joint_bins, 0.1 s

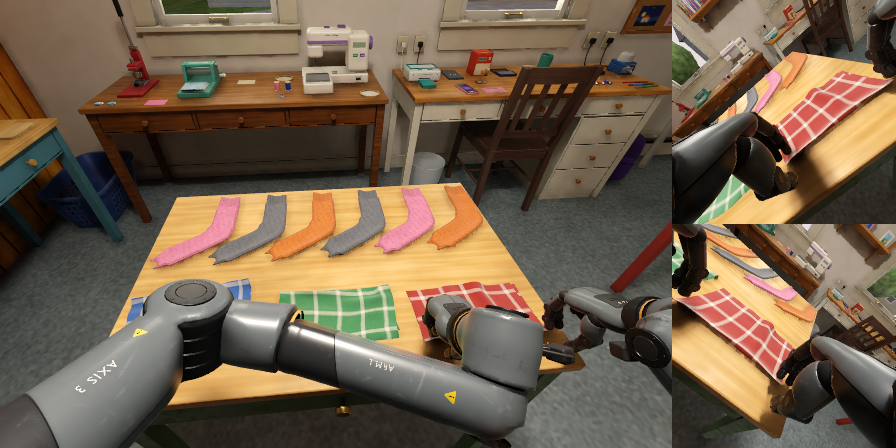R joints -34 45 23 135 50 -67 6, 388 -438 170, 0 -1 -100, 100 5 0, 24, tips 17 27 123, 25 67 125, 6 68 125, -13 40 67. L joints 69 1 -85 99 30 -99 107, 392 -226 172, 1 0 -100, -100 5 -1, 25, tips 17 -26 123, 25 -67 124, 6 -67 124, -13 -40 66. Torso joints 590. Base. Head -5 41. Camera 134 -8 687, 75 -7 -66, -9 -100 0

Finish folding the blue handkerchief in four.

136 115 130 128 123 116 120 64 128 128 128 128 128 128 128 128 128 128 128 128 128 128 129 128 128 127 128 65 128 128 128 128 128 128 128 128 128 128 128 128 127 128 128 128 128 128
